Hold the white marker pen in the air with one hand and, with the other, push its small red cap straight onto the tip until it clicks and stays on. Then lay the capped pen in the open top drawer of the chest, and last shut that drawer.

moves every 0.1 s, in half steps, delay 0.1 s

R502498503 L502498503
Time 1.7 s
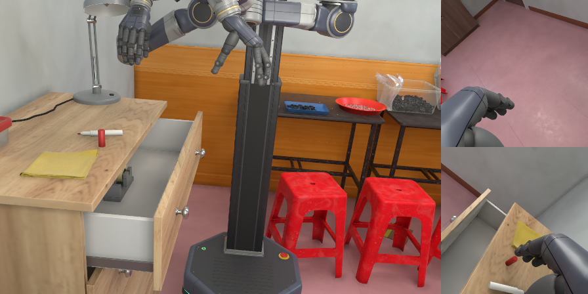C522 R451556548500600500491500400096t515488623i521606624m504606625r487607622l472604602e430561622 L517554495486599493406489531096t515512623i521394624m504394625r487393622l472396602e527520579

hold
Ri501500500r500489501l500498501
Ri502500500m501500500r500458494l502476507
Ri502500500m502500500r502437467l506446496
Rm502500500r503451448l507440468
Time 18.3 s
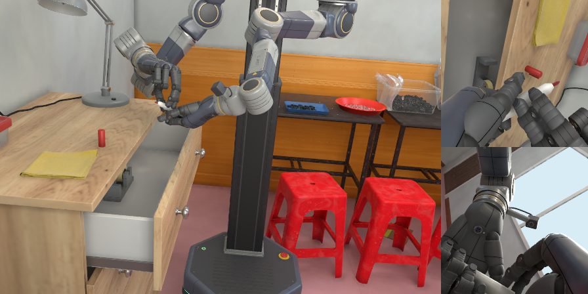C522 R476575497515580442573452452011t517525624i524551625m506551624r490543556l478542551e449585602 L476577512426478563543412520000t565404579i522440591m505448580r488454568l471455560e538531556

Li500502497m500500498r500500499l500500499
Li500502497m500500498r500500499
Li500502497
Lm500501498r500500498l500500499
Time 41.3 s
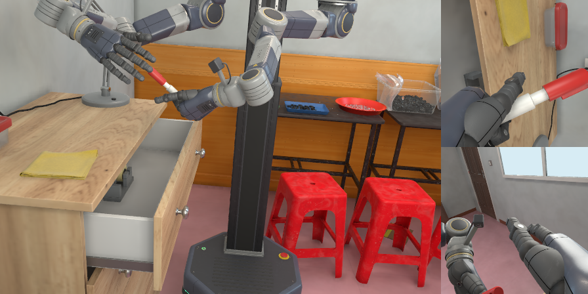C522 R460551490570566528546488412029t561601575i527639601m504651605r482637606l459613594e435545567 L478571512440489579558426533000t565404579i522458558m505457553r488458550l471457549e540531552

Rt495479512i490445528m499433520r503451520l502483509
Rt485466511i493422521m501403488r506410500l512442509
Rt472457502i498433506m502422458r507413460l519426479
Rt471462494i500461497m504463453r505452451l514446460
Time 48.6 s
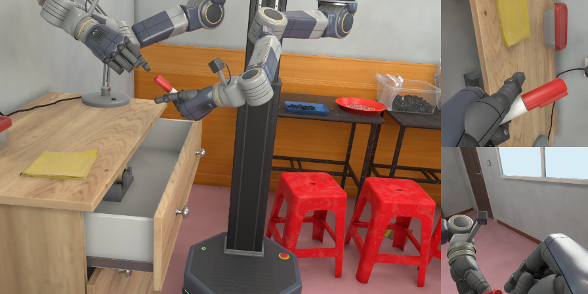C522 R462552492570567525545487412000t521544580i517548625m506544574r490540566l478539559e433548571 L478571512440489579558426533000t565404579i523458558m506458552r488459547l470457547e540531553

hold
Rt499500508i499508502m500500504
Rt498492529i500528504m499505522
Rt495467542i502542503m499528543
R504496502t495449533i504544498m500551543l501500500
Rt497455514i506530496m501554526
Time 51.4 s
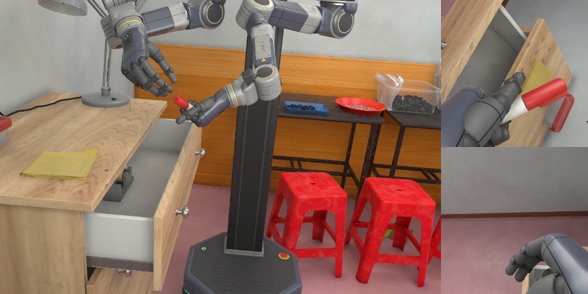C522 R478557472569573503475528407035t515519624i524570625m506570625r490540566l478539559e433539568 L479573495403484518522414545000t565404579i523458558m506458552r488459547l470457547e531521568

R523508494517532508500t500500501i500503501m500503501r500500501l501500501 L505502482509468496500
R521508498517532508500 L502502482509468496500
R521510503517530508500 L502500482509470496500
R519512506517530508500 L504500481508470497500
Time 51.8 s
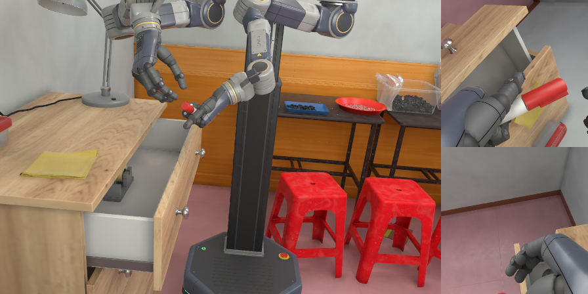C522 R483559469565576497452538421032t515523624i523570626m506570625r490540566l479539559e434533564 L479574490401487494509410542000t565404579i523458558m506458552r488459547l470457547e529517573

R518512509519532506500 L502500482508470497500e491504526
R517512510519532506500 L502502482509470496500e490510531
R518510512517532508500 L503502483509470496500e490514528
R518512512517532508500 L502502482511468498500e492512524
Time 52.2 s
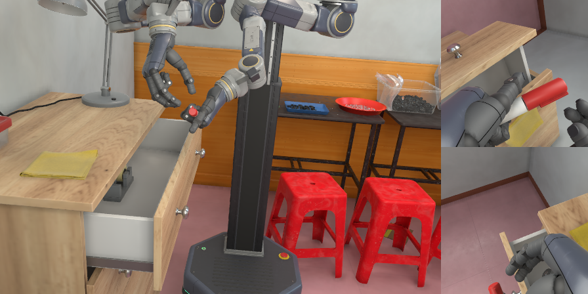C522 R486563471560580493434545440034t515522625i523571626m506571625r490540566l479539560e438528559 L479575484405491472498407537000t565404579i523458558m506458552r488459547l470457547e527517579

R518512509517530508500 L502502482511468498500e494512516
R514510507516524506500 L500502483508472497500e496510512
R512506507511518505500 L502500484505476497500e497510507
R509502506507510503500 L502498492503486498500e499506506
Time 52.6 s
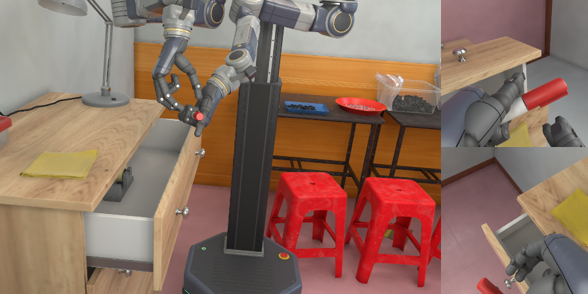C522 R489565472554584491420547462034t515522625i523571626m506571625r490540566l479539560e443524554 L479576479413496450488405529000t565404579i523458558m506458552r488459547l470457547e526519584

hold
R502498503500500500500
hold
R504500502
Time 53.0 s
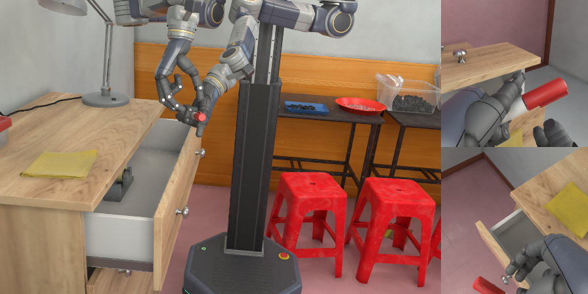C522 R489566473553585491418547467034t515522625i523571626m506571625r490540566l479539560e444524552 L479576477417498445485405526000t565404579i523458558m506458552r488459547l470457547e526520585

R508508502497498499500
R513518501
R516522502497498499500
R517522500496496501500e500506500
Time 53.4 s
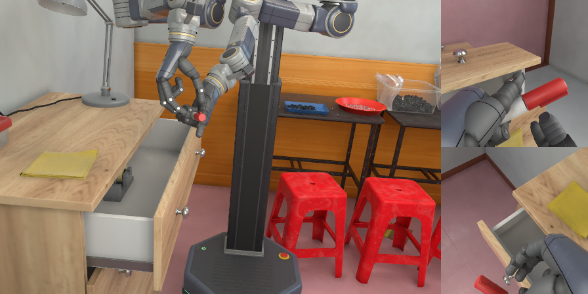C522 R490568472553584490419547466034t515522625i523571626m506571625r490540566l479539560e444525552 L479576477417498445485405526000t565404579i523458558m506458552r488459547l470457547e526520585

R516522502496496501500e502510499
R513518501496498501500e502514499 L502498503
R510510500e502506499
Re502502499
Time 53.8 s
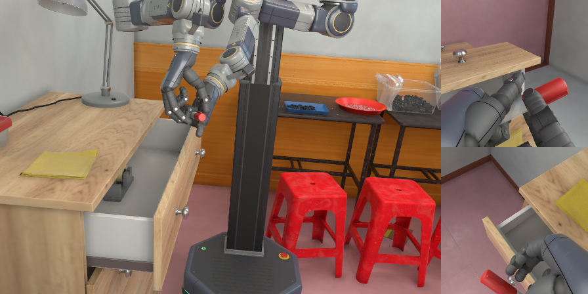C522 R493573472553584489419546463034t515522625i523571626m506571625r490540566l479539560e444528552 L479576477417498445485405526000t565404579i523458558m506458552r488459547l470457547e526520585

hold
R502498503
Rt500506500i500494500m500496500
Rm500495500
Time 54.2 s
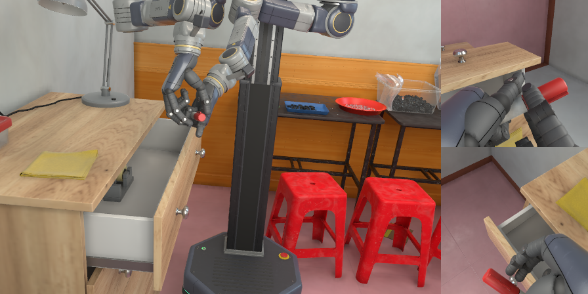C522 R494574472553584489419546462034t515522625i523571626m506571625r490540566l479539560e444528552 L479576477416498445486405526000t565404579i523458558m506458552r488459547l470457547e526520585

Rt500506500i500493500m500495500
Rt500505500i500493500m500495500
Rt500505500i500493500m500495500
Rt500505500i500493500m500495500
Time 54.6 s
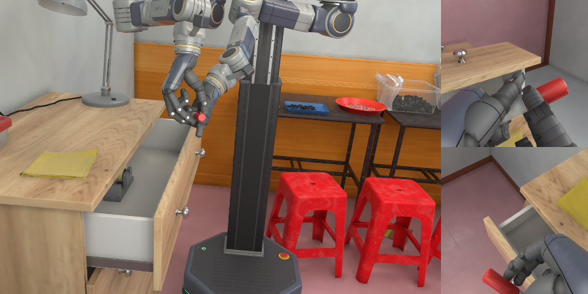C522 R494574472553584489419546462018t515530625i523561626m506564625r490540566l479539560e444528552 L479576477416498445485405526000t565404579i523458558m506458552r488459547l470457547e526520585

Rt500501500i500492499m500495500
Ri500498499m500495500
Rm500495500
Rm500494500
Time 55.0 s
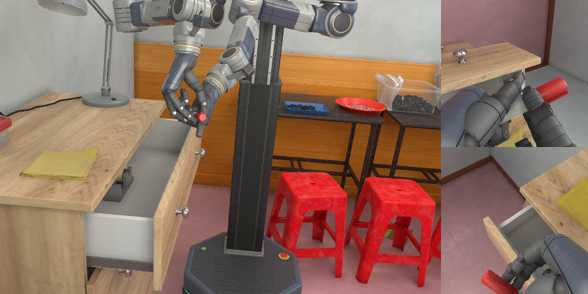C522 R494574472553584489419546463015t515529625i524559626m506559626r490540566l479539560e444528552 L479576477417498445485405526000t565404579i523458558m506458552r488459547l470457547e526520585

Rt500508498i499494498m500498498
Rt501514496i499491498m500495497r500500498l500500498
Rt501520494i498489497m499492495r500500497
Rt501520493i498489496r500500497l501500497
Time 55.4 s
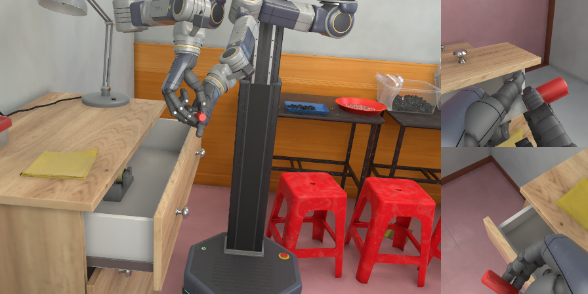C522 R494574472553584489419546462012t515530625i524558626m507558625r490540565l479539559e444528552 L479576477417498445485405526000t565404579i523458558m506458552r488459547l470457547e526520585

Rt501520494r500500497
Ri498489496r500500497l501500497
Rr500500497
hold
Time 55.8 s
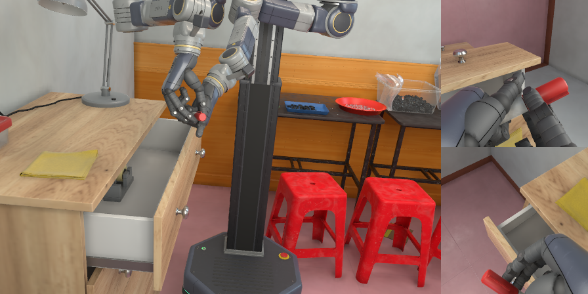C522 R494574472553584489419546463011t515531625i524558626m506557625r490540561l479539555e444528552 L479576477417498445485405526000t565404579i523458558m506458552r488459547l470457547e526520585

Rr500500497l500500498
Lt500501501i500499498m500498498r500499499
Li499500510m500501512r500503512l501502508
Ri497488496r500501498l500501498 Li499488533m499492538r501497536l501497528
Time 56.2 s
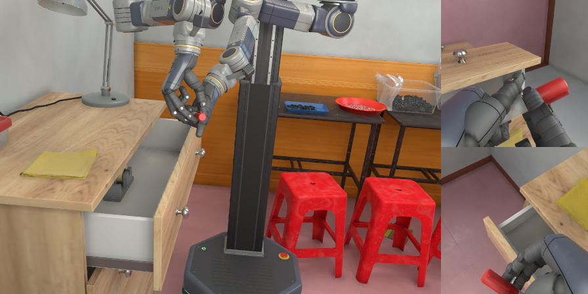C522 R494574472553584489419546463011t515531625i524558626m506557625r491540558l479539553e444528552 L479576477417498445485405526000t565404579i523459558m506458551r488459547l470457547e526520585

Li500464544m499464555r499472553l498479539
Li501459534m500456544r498460544l497472533
Rt503519494i498489496m500491496r499502499l500501499 Li501476513m500469520l497479515
Li501490502m500487505l499492504
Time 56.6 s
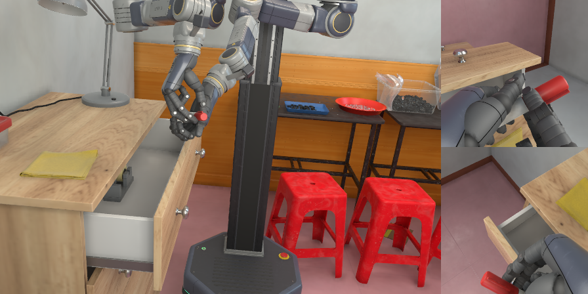C522 R494574472553584489419546462011t514531625i524557626m506558625r491541557l479540551e444528552 L479576477417498445486405526000t565405580i523424604m505424609r487431603l469437589e526520585

Lt499500499m500495501r500495501l499496501
hold
hold
Lt499499500
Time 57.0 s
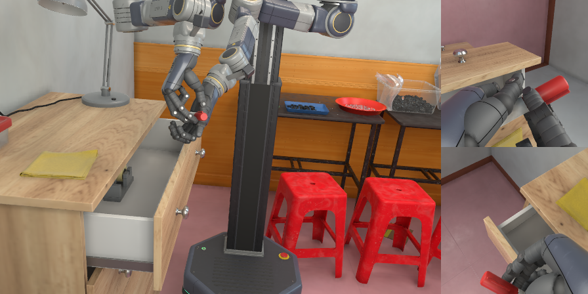C522 R494573472553584489419546462011t515531625i524557626m506558625r490542556l478541551e444528552 L479576477417498445486405526000t563404579i523420605m505416611r487422606l468431591e526520585

Le499514498
Le497528507
L502500503t501500500e497534509
L516506509t502501500e497526509
L536518517
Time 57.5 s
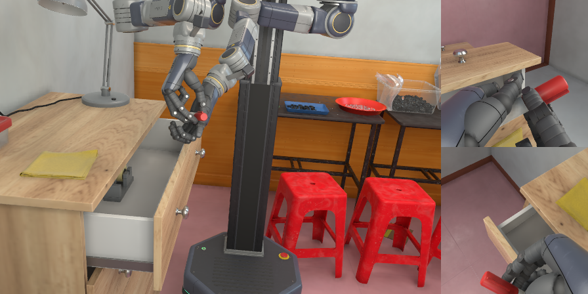C522 R494574472553584489419546462011t515531625i524557626m506558625r490542556l478541551e444528552 L479576477416498445485405526000t563403579i523420605m505416611r487422606l468431591e525525587

L560522510500496500500e499514503
L579518492500492500500e502510492
R495484503 L585508464501488502500e506510469
R485466506 L580496441500484500500e510504450
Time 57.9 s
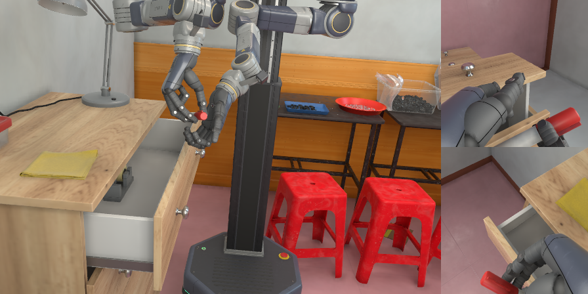C522 R494573472553584489419546462011t515531625i524557626m506558625r490542556l478541551e444528552 L491580478418498443485405526000t565404579i523420605m505416611r487422606l468431591e525528589

R469466519504506507500 L575488429500482500500e513494438
R457484536510516515500 L577488431500482500500e516494441
R454502543513522520500 L580484436500480500500e517490443
R460524544515524522500e498494501 L583482441498480501500e519492446
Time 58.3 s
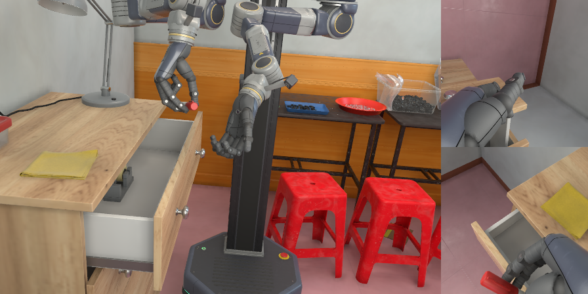C522 R487568476548587489415543469011t515531625i524557626m506558625r490542556l478541551e442523555 L507579463426498433482404523000t565404579i523420605m505416611r487422606l468431591e527528577

R463538545516526523500t504519494r500501500l500501500e502494499 L588486445500482500500e521496449
R464540544516526523500 L592486447500482500500e523494448
R464546544516524523500 L593488452500482500500e523494453
R464552544516524523500 L593484456500482500500e525496454
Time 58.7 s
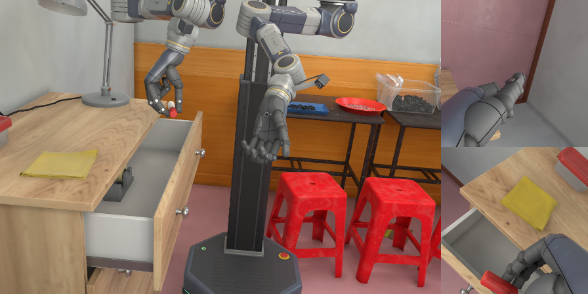C522 R477576485531595492405530490012t515531625i524557626m506558625r490543556l478542551e441522555 L526576449436498423479404520000t565404579i523420605m505416611r487422606l468431591e532526566

R470568537513522520500 L595484462500480500500e526496456
R480582528509516513500 L598486467500480500500e527494458
R490574517506508508500 L599486471498482501500e528496459
R497554507 L599486474498484501500e529498461
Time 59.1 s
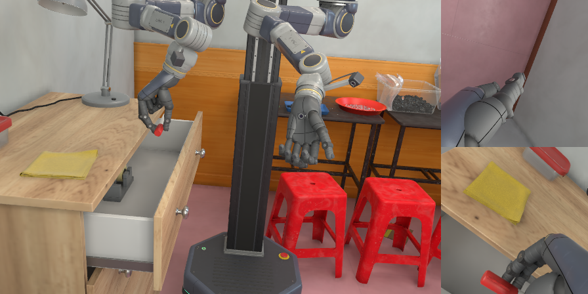C522 R470591493517599498402517508012t515531625i524557626m506558625r490543556l478542551e442527554 L547573440448498415476404517000t565404579i523420605m505416611r487422606l468431591e537525557

R502530503 L583488480500486500500e529496464
R502510503 L560490486500488500500
L534494494500492500500
L514496500
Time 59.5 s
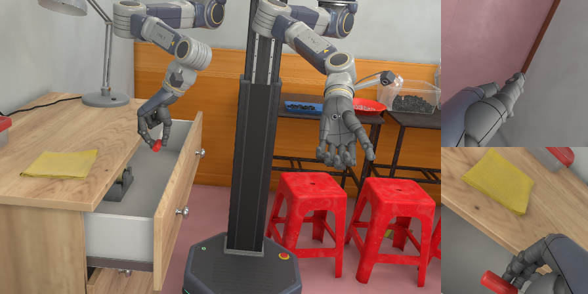C522 R469599494515599499402515509012t515531625i524557626m506558625r490543556l478542551e443531554 L565571434457498410474404515000t565404579i523420605m505416611r487422606l468431591e542524550

hold
hold
hold
hold
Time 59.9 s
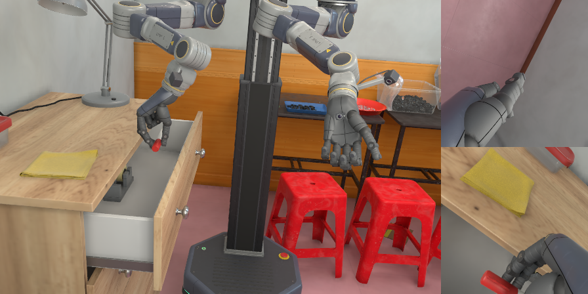C522 R469599494515599498402515509012t515531625i524557626m506558625r490543556l478542551e442531554 L566570434459498409474404514000t565404579i523420605m505416611r487422606l468431591e542524550

hold
L501500502
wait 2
R501522502500502500500
R500548500500504500500
R496566501497504499500
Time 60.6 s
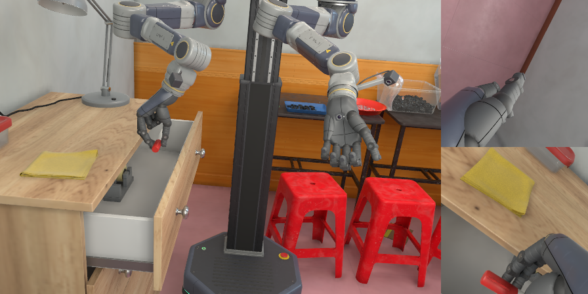C522 R469601494515599498402515509012t515531625i524557626m506558625r490543556l478542551e443532554 L566571433459498409474404514000t565404579i523420605m505416611r487422606l468431591e542524550

R493574500e509538499
R489576502498502501500e510538500
R488574503e512536499
R488570503e513534498
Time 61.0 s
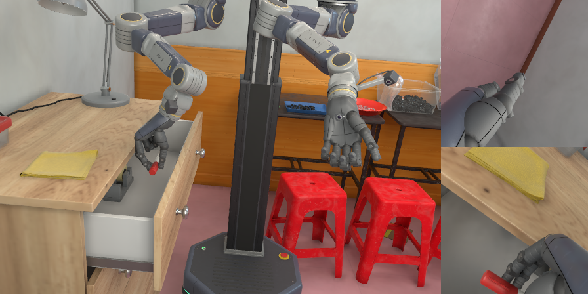C522 R467617493515599497402516511012t516531625i524557626m506558625r490543556l478542551e444540554 L566571433459498409474404514000t565404579i523420605m505416611r487422606l468431591e542524550

R489564502
R491560504
R488558503
R488552503
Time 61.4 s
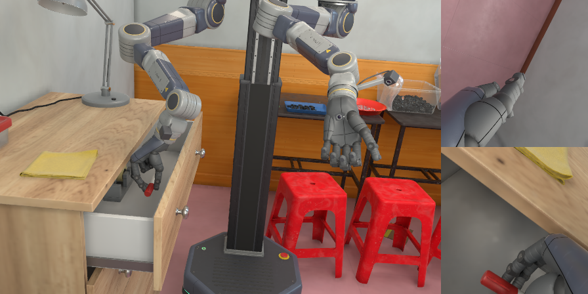C522 R464632494515599497402516511012t516531625i524557626m506558625r490543556l478542551e446548555 L566571433459498409474404514000t565404579i523420605m505416611r487422606l468431591e542524550

R486544505
R485536503e509514499
R485532503e509510499
R485528503
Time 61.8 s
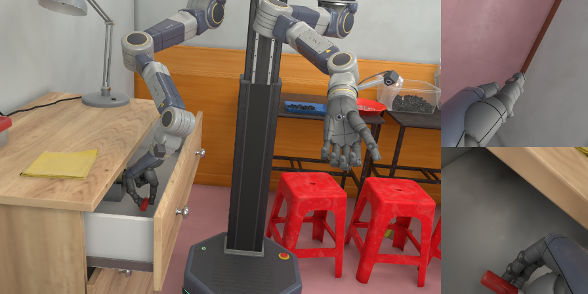C522 R461642494515599497402516511012t516531625i524557626m506558625r490543556l478542551e448553555 L566571433459498409474404514000t565404579i523420605m505416611r487422606l468431591e542524550

R485528503
R485528503 L502500503
R488524503
R493514504
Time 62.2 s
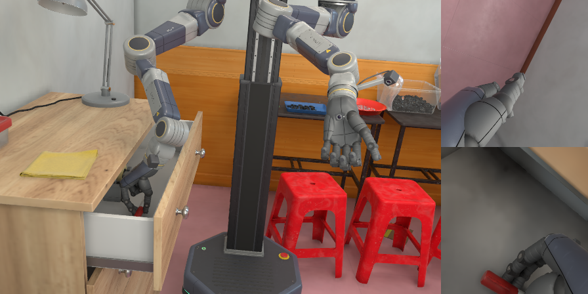C522 R457649494515599497402515511012t516531625i524557626m506558625r490543556l478542551e450556556 L566571433459498409474404514000t565404579i523420605m505416611r487422606l468431591e542524550

hold
hold
hold
Rt502515496i498492497m499494497
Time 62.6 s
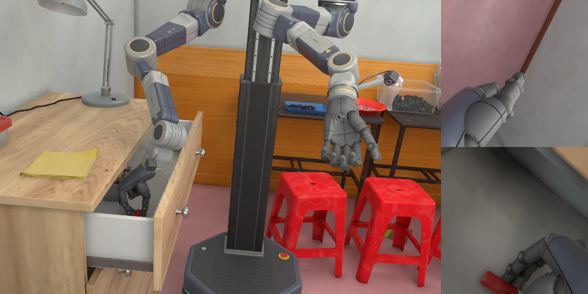C522 R456651494515599497402515511011t515530625i524557626m506557625r490543556l478542551e450557556 L566571434459498409474404514000t565404579i523420605m505416611r487422606l468431591e542524550

Rt501505499i500497499m500498499
Rt500499500i500501500m500501500
Rt500499500i500503500m500503500
Rt501498499i500505500m500504500
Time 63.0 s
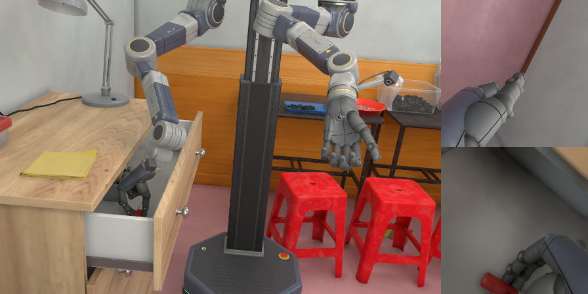C522 R456651494515599497402515511014t515528625i524556626m506558625r490543556l478542551e450557556 L566571434459498409474404514000t565404579i523420605m505416611r487422606l468431591e542524550

Rt501497499i500506500m500505500
Rt501494499i501514500m500509500r500498503l501498502
Rt500496500i500515501m500510501r500497504l500499503
Rt499500500i500514501m500509501r500498506l501498505
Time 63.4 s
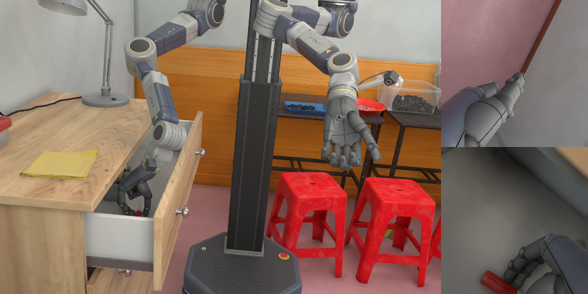C522 R456651494515599497402515511026t515523624i524563624m506565625r490542558l478541552e450557556 L566571434459498409474404514000t565404579i523420605m505416611r487422606l468431591e542524550

Rt500502500m500507501l500499503
R501498502l501498503
R508484502t500501500r500500502l501499503
R520468501t500501500r500500502
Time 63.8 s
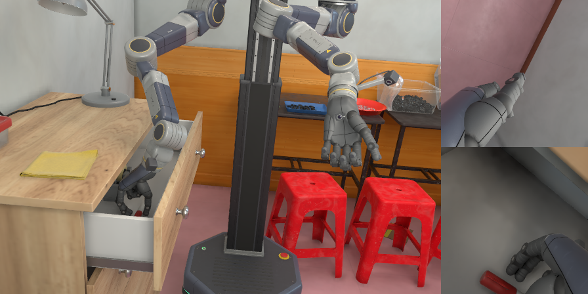C522 R457650494515599497402515511033t515524624i523573625m506572625r490540563l479539557e450557556 L566571434459498409474404514000t565404579i523420605m505416611r487422606l468431591e542524550

R524456500i500497500m500497500r500500502l500500502
R527450501i500494500m500496500r500500502e495474489
R527444501e495470489
R524438500i500497500m500498500e493470493
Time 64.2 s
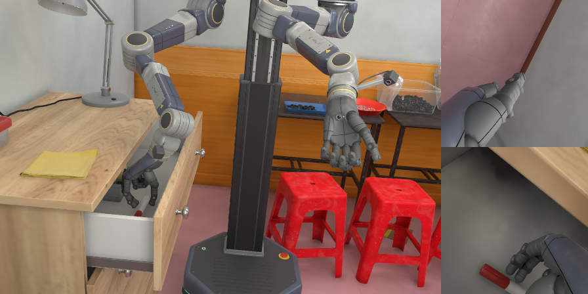C522 R461641494515599497402515511030t515525624i524570626m506570626r490540566l479539559e448553556 L566571434458498409474404514000t565404579i523420605m505416611r487422606l468431591e542524550

R520430501e489466495
R517420500e490460492
R519410499
R520406501
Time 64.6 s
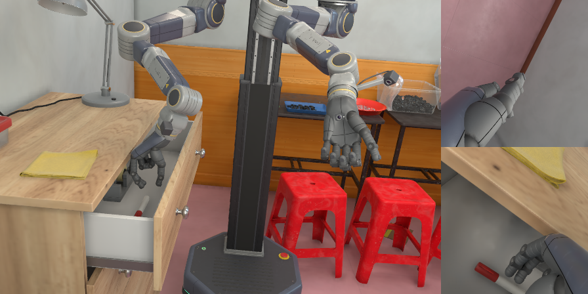C522 R466625494515599497402515511028t515525624i523569625m506568626r490540566l479539559e445545554 L566571433459498409474404514000t565404579i523420605m505416611r487422606l468431591e542524550

R518406502
R513408501e496454493
R508426502e497460495
R504450502e497474499
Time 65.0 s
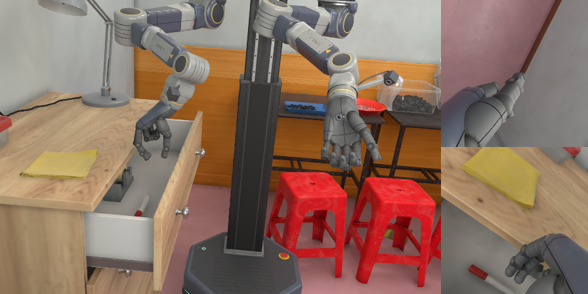C522 R469605493515599496402515511028t515525624i523568625m506568626r490540566l479539559e443536554 L566571434459498409474404514000t565404579i523420605m505416611r487422606l468431591e542524550

R501474502
hold
hold
R504500502
